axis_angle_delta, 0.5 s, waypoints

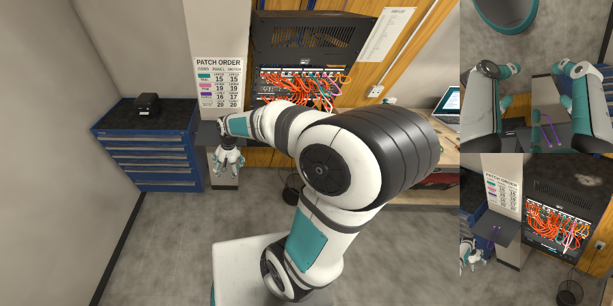R 468 121 1045, 3 3 -100, 94 33 4, 94, tips 0 -55 146, 52 -17 146, 32 44 147, -33 45 147, -52 -17 146. Base. Camera 21 176 1622, 68 -10 -73, -15 -99 0

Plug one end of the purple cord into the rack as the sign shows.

position: 1.8 0.0 -1.1; rotation: 0.27 -0.14 -0.95 48.4; gripper: 5.3; thumb: 0.0 2.1 0.0; index: -2.0 0.7 0.0; middle: -1.3 -1.8 0.0; ring: 1.3 -1.8 0.0; little: 2.0 0.7 0.0
base: 0.0 0.0 0.0
